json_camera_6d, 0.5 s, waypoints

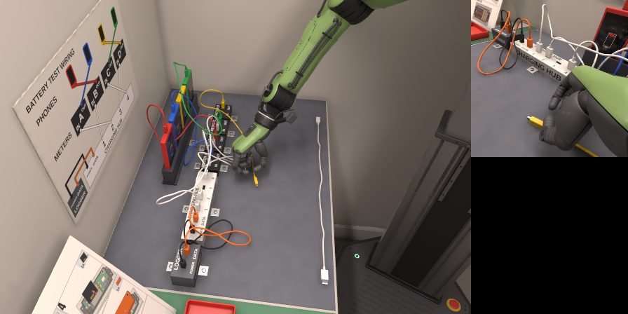R 43 48 1058, 12 92 37, -96 21 -20, 3, tips 18 34 106, 18 60 108, 6 43 75, -10 40 66. Base. Camera 824, 0 -69 -73
{"arm": {"position": [0.043, 0.048, 1.058], "rotation": [0.260, 0.334, -0.906, -0.958, 0.208, -0.198], "gripper": 0.003, "thumb": [0.018, 0.034, 0.106], "index": [0.018, 0.060, 0.108], "middle": [0.006, 0.043, 0.075], "ring": [-0.010, 0.040, 0.066]}, "base": [0.000, 0.000, 0.000]}

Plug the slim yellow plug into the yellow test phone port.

{"arm": {"position": [0.059, 0.053, 1.057], "rotation": [0.362, 0.291, -0.886, -0.923, 0.245, -0.296], "gripper": 0.000, "thumb": [0.018, 0.035, 0.105], "index": [0.019, 0.055, 0.107], "middle": [0.006, 0.043, 0.074], "ring": [-0.010, 0.040, 0.065]}, "base": [0.000, 0.000, 0.000]}
